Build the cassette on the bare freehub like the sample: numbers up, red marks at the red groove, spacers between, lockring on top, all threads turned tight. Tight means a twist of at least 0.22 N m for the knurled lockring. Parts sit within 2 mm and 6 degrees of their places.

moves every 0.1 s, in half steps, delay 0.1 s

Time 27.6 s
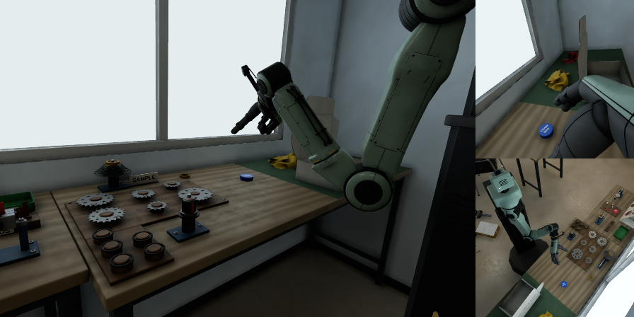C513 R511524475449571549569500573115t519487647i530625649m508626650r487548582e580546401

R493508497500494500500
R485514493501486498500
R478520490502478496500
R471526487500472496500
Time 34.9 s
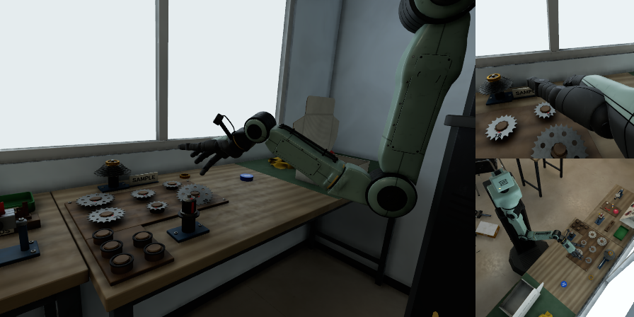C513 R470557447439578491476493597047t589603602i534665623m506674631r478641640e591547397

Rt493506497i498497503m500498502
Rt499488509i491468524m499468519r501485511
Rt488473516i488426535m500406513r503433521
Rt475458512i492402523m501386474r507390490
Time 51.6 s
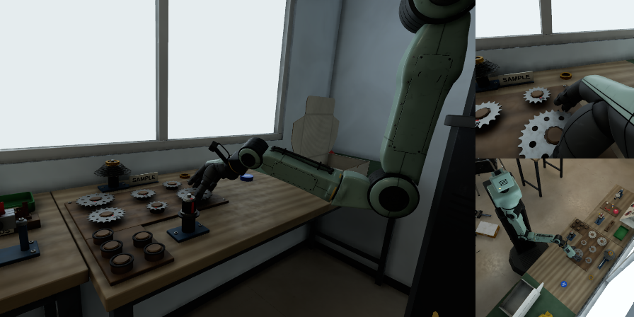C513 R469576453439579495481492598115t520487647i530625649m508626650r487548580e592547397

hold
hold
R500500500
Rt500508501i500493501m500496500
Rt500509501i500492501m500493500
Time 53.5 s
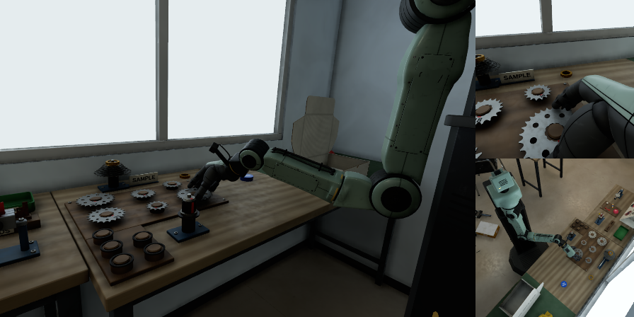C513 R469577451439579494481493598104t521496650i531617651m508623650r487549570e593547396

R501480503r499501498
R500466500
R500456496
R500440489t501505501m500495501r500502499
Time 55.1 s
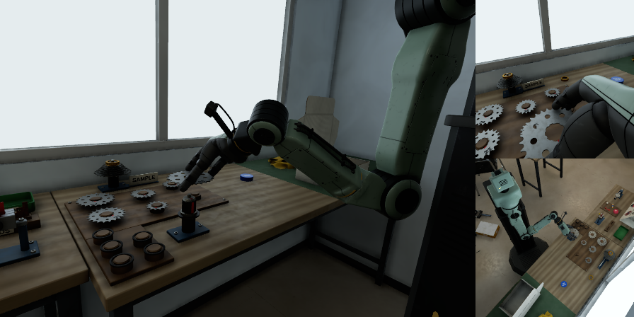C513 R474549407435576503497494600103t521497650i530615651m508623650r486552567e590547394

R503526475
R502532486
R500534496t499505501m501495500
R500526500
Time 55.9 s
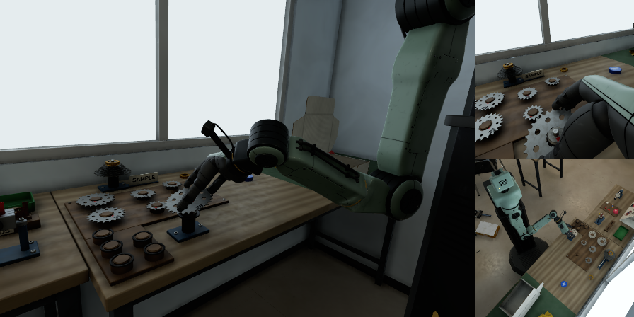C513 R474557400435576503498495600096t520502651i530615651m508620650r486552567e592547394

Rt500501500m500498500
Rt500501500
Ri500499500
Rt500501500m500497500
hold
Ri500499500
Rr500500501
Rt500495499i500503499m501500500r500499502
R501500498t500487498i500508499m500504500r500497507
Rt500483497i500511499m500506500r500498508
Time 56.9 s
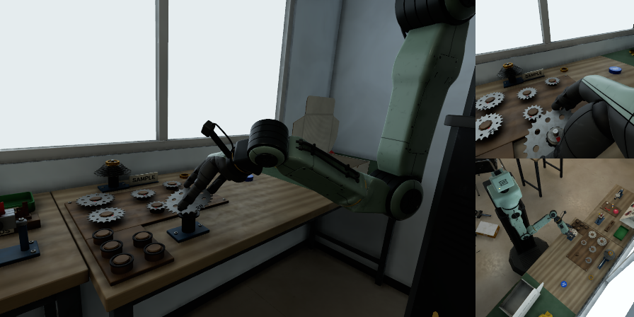C513 R474557400435576503498495600096t520502650i530614651m508620650r486551568e592547394

Ri500506500m500505500r500498506
Ri500504499r500499507
hold
hold
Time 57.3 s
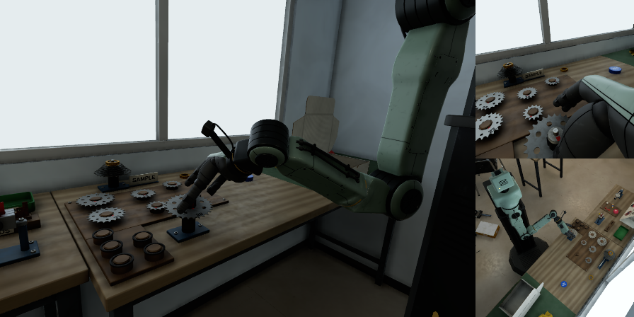C513 R474557400435576503498495600115t520488648i530622650m508626650r486548578e592547394

hold
hold
hold
R499500497
hold
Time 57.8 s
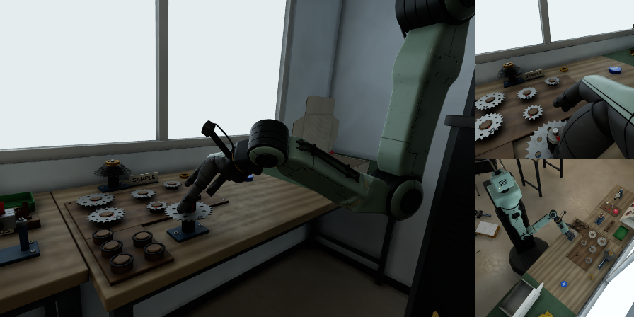C513 R474557400435576503498495600115t520487648i530621650m508626650r486548580e592547394

hold
R501500498
hold
R501500498
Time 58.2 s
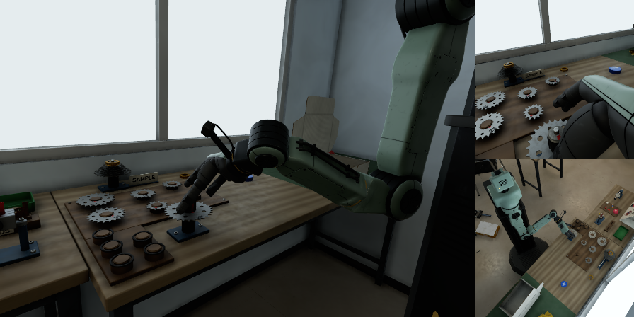C513 R474557400435576503498495600115t520487648i530621650m508626650r486548580e591547394

hold
R499500497
R499504497
R500506500
R502508501
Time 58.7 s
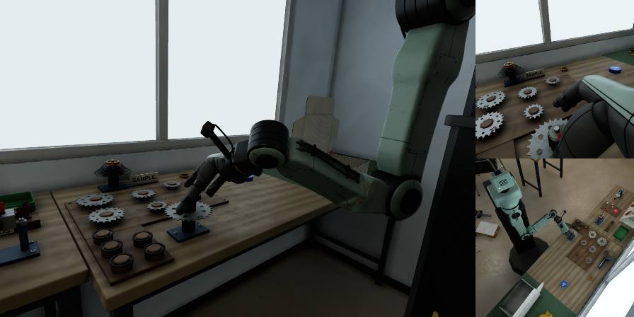C513 R474558399435576503498495600115t520487648i530621650m508626650r486548580e591547394

R502510501
R500510500
R500508500
R500504500
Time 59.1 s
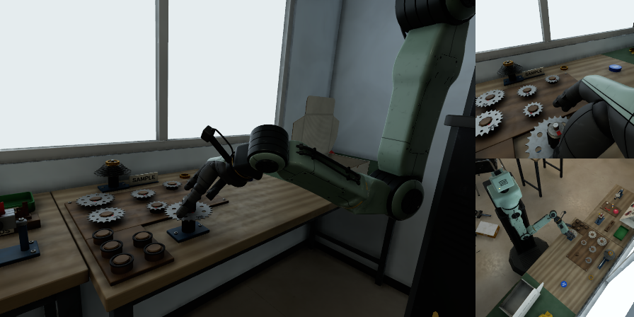C513 R474560399435576503498495600115t520487648i530621650m508626650r486548580e592547394

hold
hold
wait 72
R499480497
R497460492
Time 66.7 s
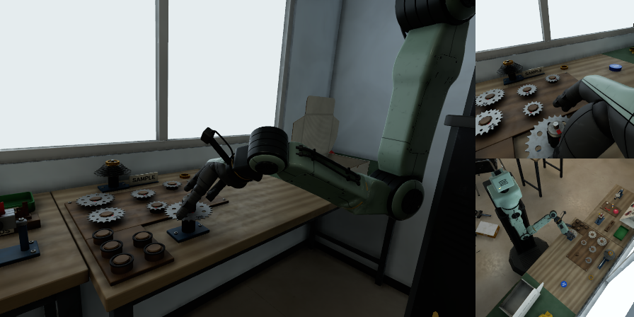C513 R474560399435576503498495600115t520487648i530621650m508626650r486548580e592547395

R491454476499502502500
R485454460497504503500
R484468458497504503500
R486482467
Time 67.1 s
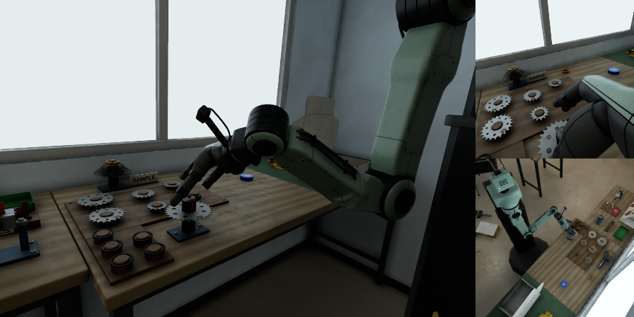C513 R472550393434575503500496600115t520487648i530621650m508626650r486548580e586547392

R492492483499500502500
R498498495
hold
hold
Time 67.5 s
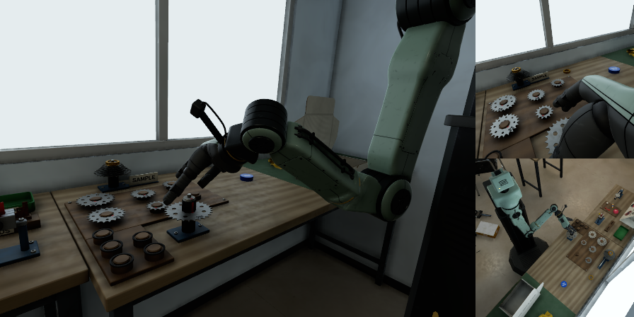C513 R470548390433574503500496600115t520487648i530621650m508626650r486548580e582546390

hold
hold
hold
Ri500504499m500495500
Ri496504499m498475495
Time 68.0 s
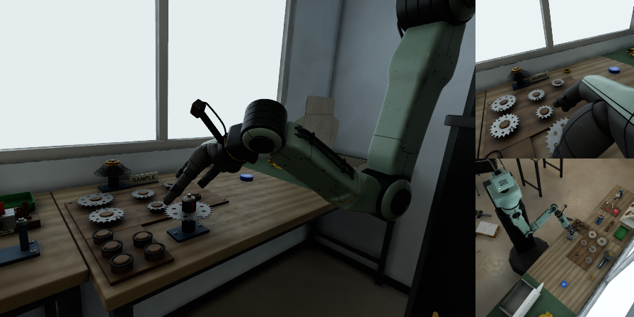C513 R470549390433574503500497600115t520487648i530621650m508626650r486548580e582546390

Ri492503498m498444477
Ri492501499m500437451
Ri494502499m502456448
hold
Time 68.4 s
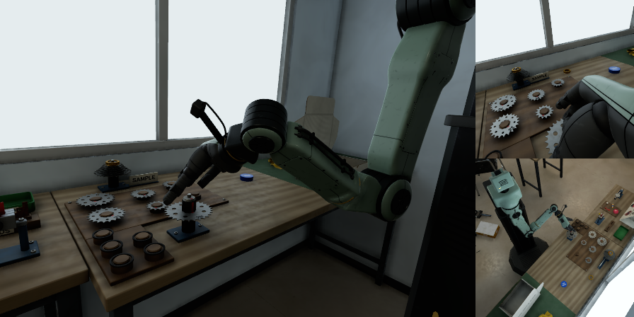C513 R470549390433574503500497600085t520487647i522622650m507561614r486548580e582546390

Ri498502499
Rm500499495
hold
R501494492500502500500
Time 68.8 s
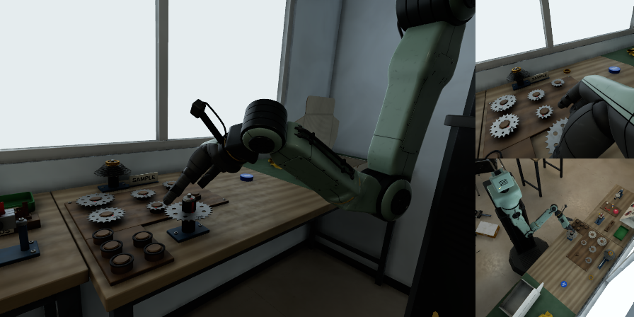C513 R470549390433574503500497600082t520487647i520625648m508552591r486548580e582546390

R503486484499502502500t500505501i500494501
R503494479t500509501i500491501
R504508477497502501500t500511501i500489501
R505516478t500511500i500490500
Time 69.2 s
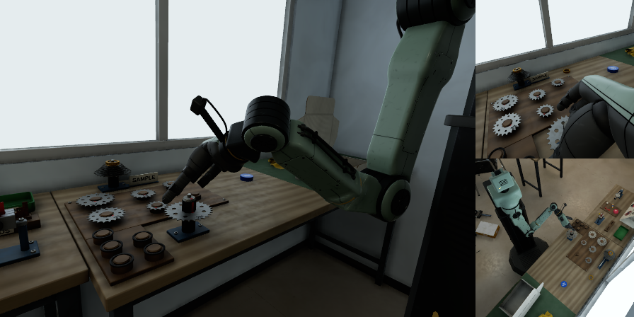C513 R471547386432574503501497600072t520494649i520617649m508552590r486548580e581546389

R505520480499502502500t500511500i500490500
R503522479t499511500i500489500
R503520479t500511500i500489500
R504520482497502501500t500511500i500489500
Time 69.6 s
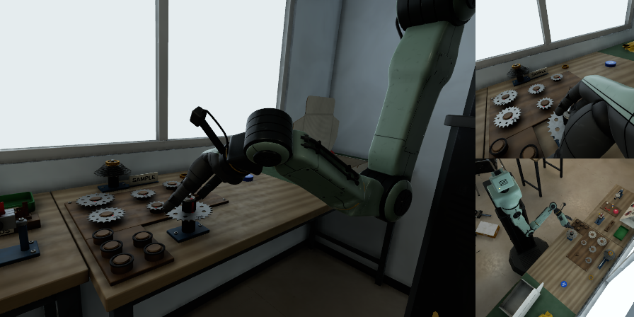C513 R472552381432573504503498600051t520508649i520604650m508552590r486548580e582546388

R504522482t500511500i500494500
R504522482t500508500i500494500
R503522484499500502500t500502500i500495500
R503524484t500502500
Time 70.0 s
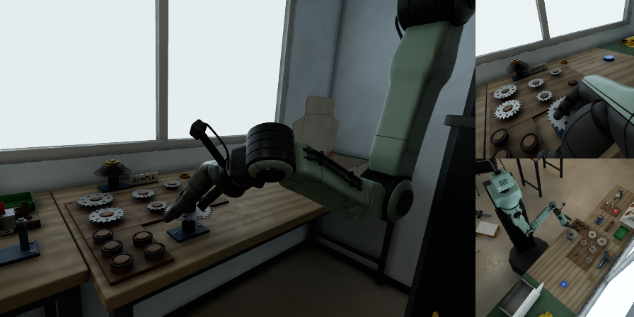C513 R472557377431572503504499600035t520519649i520594650m508552590r486548580e582546387

R503524484t500502500i500497500m500500499r500500499
R503524484t500499500i500500501m500501500r501500500
R502522486498502499500t500499500
R504522486t500501500
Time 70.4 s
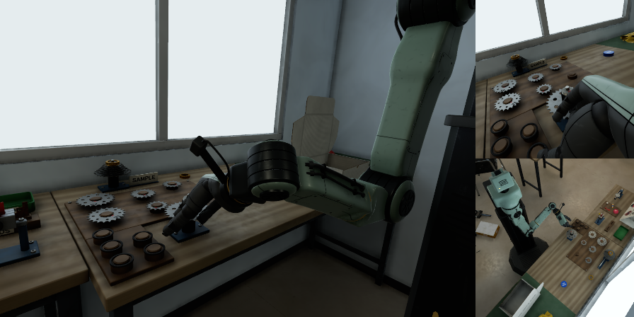C513 R473562374431572504504499600033t520520649i520592650m508553589r487548579e583546387

R503522488499500502500i500499500
R501516492r499500500
hold
hold
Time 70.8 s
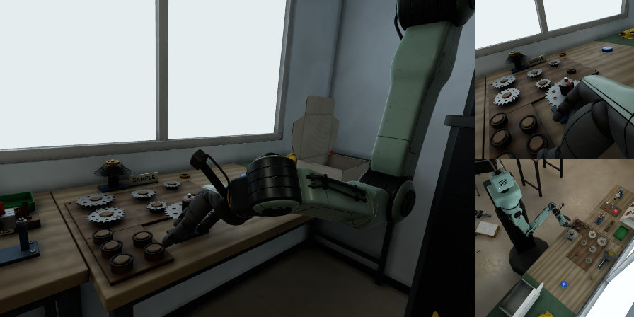C513 R473566371430571504505500600032t520521649i520592650m508553590r487548580e583546387

R500500500
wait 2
R484510502
R468520503
R463524503
R466524502
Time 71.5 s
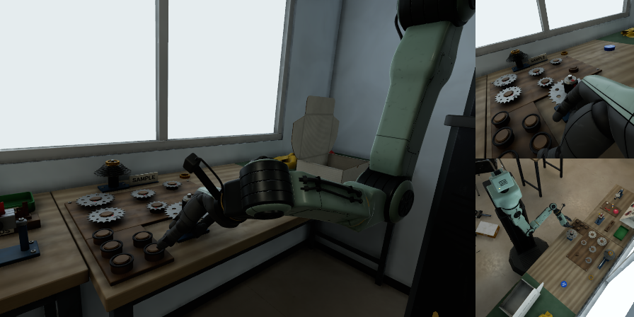C513 R470568372430571503505500600032t520521649i520592650m508553590r486548580e581546386

R475520502
R487518501
R494518499
R497520501
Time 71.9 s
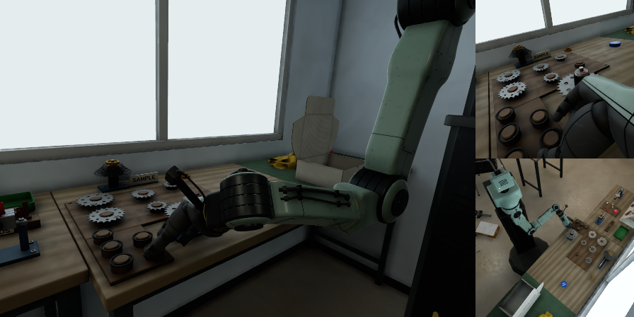C513 R464573372430571503505500600032t520521649i520592650m508553590r486548580e577545384

R499512502
R502504501
hold
Rt500503500i500495500
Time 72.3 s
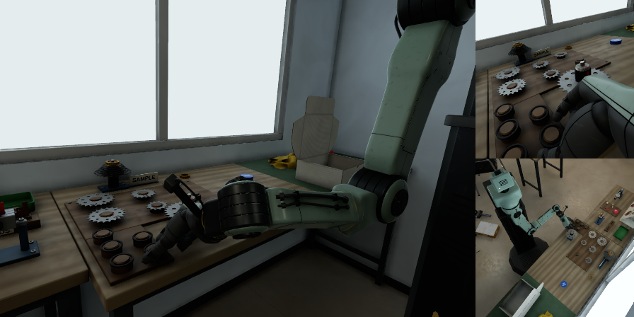C513 R464576372430571503505500600032t520521649i520592650m508553590r486548580e577545384

Rt500507500i500492500
Rt500510500
Rt499504500i500493500
Rt500500499i500496499
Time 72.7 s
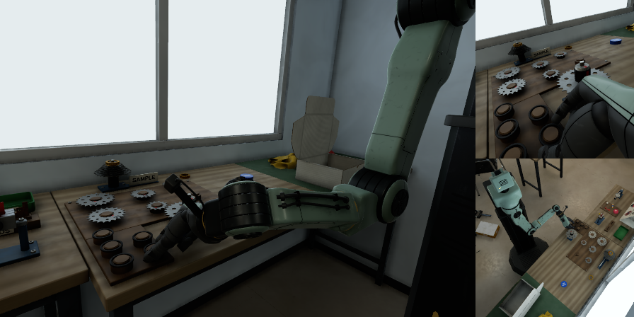C513 R464576372430571503505500600024t520526649i520586651m508553590r486548580e577545384

Rt500502499i501492498m500499497r500500498
Rm500499496r500500496
Rt500506499
Rt501506499m500500496r500500496
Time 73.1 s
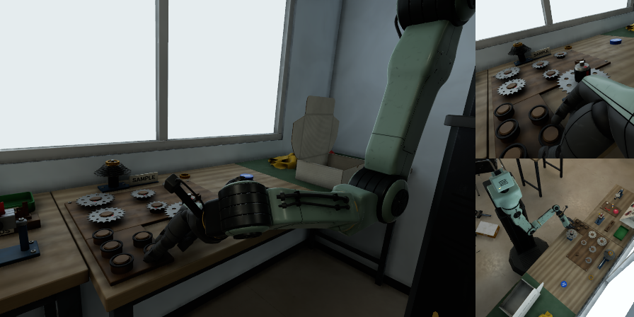C513 R464576372430571503505500600024t519525649i520583650m508552587r486548578e577545384

hold
Ri500496500m500500497r500501497
hold
hold
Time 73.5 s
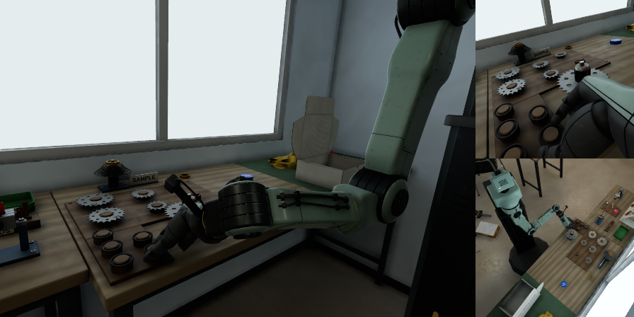C513 R464576372430571503505500600023t520525648i520583650m508552583r486549574e577545384

R499498502m500501499
R498496504
R499484502
R500470500
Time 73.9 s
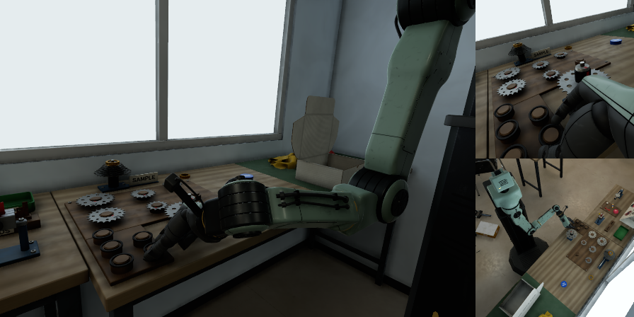C513 R464576372430571503505500600023t520526648i520584650m508553582r486549573e577545385

R501454503
R503440508
R508426521
R515422535
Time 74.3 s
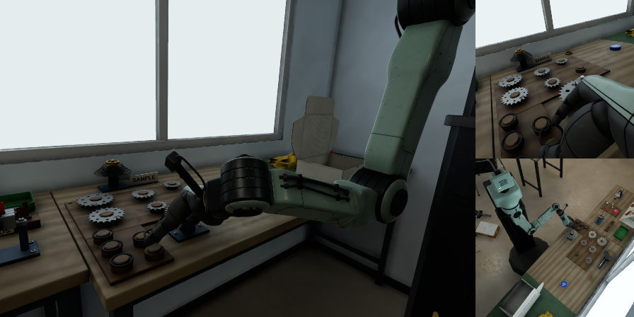C513 R464566373430571503505500600024t520526648i520584650m508553582r486549573e577545384

R523436556498500499500
R529456572
R532478580
R531492578
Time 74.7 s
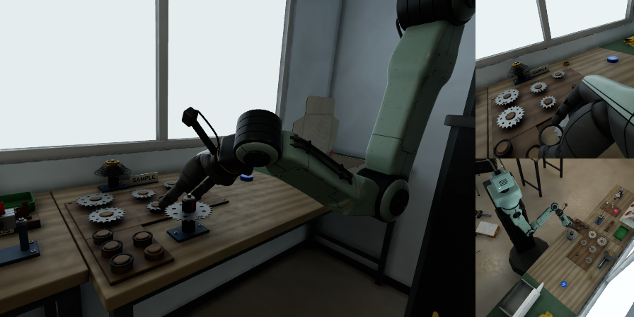C513 R469552385431572502504501600024t520526648i520584650m508553582r486549573e581546388

R525500562
R519506546
R514514533
R510522522
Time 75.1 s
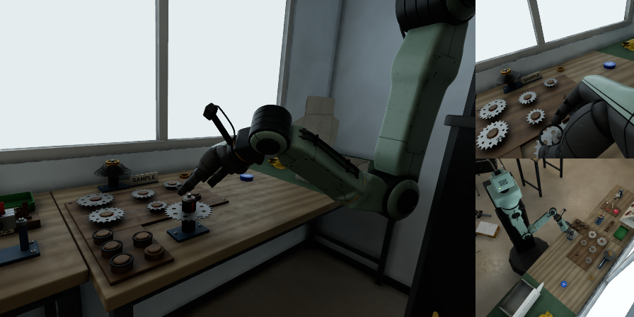C513 R474551399430572502504501600024t520526648i520584650m508553582r486549573e589547394

R504528511
R501530503
R500518500
hold
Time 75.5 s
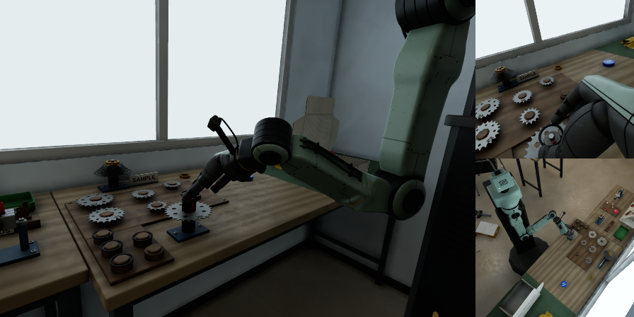C513 R476557402430572503505501600024t520526648i520584650m508553582r486549573e594547395

hold
hold
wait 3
R500508500
R500514500
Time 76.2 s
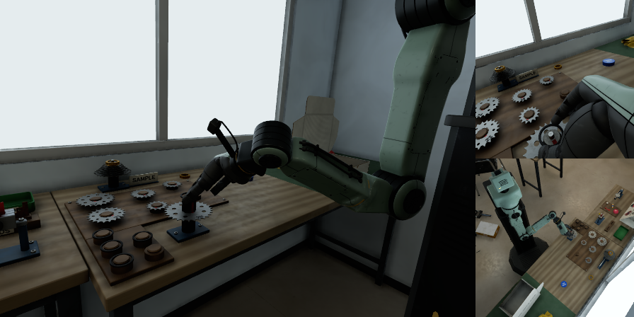C513 R476558402430572503505501600024t520526648i520584650m508553582r486549573e594547395

R501512498
R501510498
R500512500
R500514500
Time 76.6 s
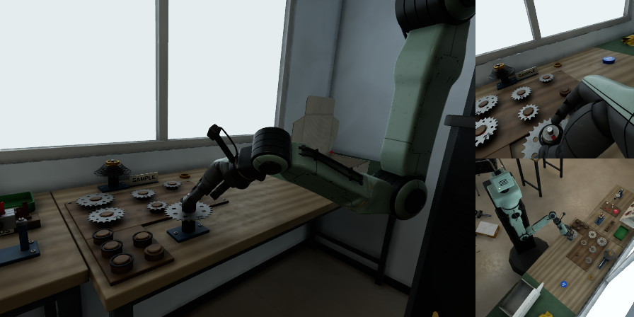C513 R476560402430572503505501600024t520526648i520584650m508553582r486549573e594547395

R500518500
R500518500
R502510501
Rt500504500i501496499
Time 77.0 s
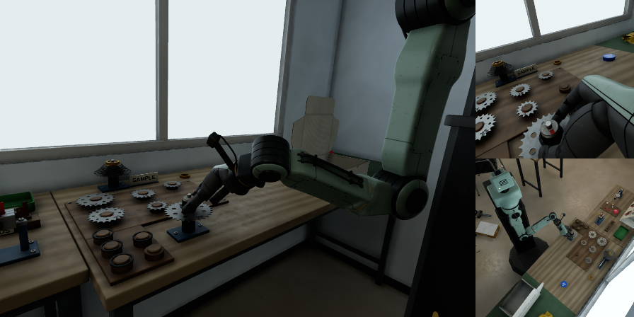C513 R476564402430572503505501600024t520526648i520584650m508553582r486549573e595547396

R500500500t500501500i500499500
Rt500499500i500501500
hold
Rt500499500i500501500
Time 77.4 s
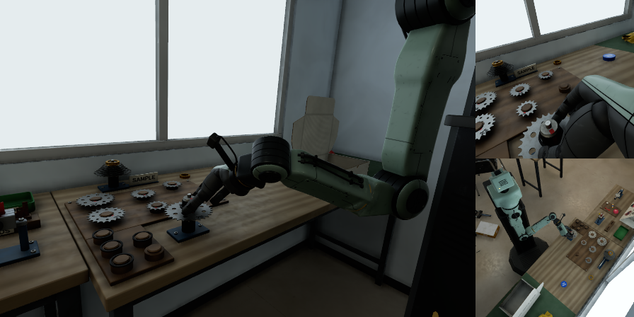C513 R476564402430572503505501600025t520524649i520585651m508553582r486549573e596547396

Rt500499500i499501500
Rt500497500i499504500
Rt500496500i499507500m500500502r500500502
Ri500508499m500499504r500499504
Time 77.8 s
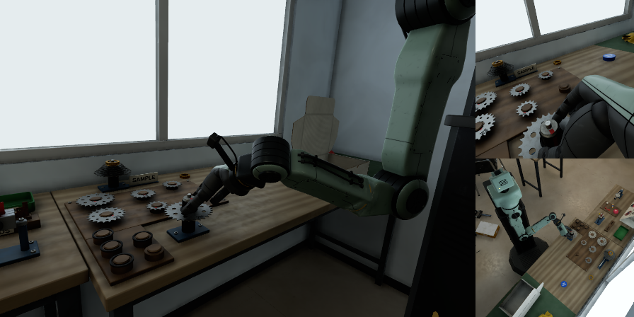C513 R476564402430572503505501600028t520522649i519587650m508553582r486549573e596547396

Rt500499500m500498505r500499505
Rt500501500i500502499m500500505r500499505
Ri500498500m500501504
hold
